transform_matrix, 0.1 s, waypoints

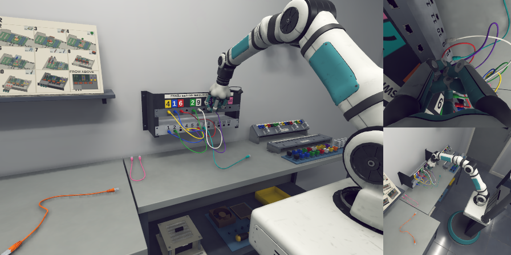R 789 -79 1115, 35 0 -94, -27 96 -11, 4, tips 0 0 141, -14 5 115, 5 12 139, -7 16 140, 20 7 90. Base. Camera -78 449 1308, 87 -40 -27, -41 -91 2
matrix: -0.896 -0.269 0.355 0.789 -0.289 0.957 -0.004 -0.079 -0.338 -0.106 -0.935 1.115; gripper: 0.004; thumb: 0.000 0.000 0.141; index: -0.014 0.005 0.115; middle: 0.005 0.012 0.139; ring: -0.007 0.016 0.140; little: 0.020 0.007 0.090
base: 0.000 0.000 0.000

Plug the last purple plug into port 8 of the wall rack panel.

matrix: -0.912 -0.209 0.352 0.791 -0.233 0.972 -0.028 -0.075 -0.337 -0.107 -0.936 1.115; gripper: 0.000; thumb: 0.000 0.016 0.128; index: -0.019 0.006 0.107; middle: 0.001 0.001 0.131; ring: -0.002 0.003 0.132; little: 0.020 0.007 0.093
